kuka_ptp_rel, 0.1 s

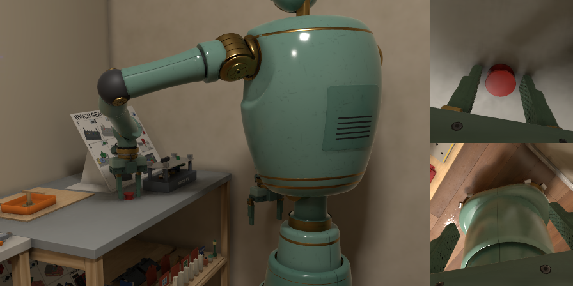R joints 4 2 -42 90 35 -107 76, 282 -39 683, 0 0 -100, 0 -100 0, 110. L joints 51 74 -78 100 92 -73 -132, 375 433 816, 1 0 -100, -4 -100 0, 48. Torso joints 363. Base. Camera -1004 871 1202, 87 -47 -15, -48 -88 0

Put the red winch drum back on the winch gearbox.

L: PTP_REL {A1 -0.02, A2 -0.03, A3 0.00, A4 -0.06, A5 0.01, A6 0.02, A7 -0.04}
L: GRIP(7.6)
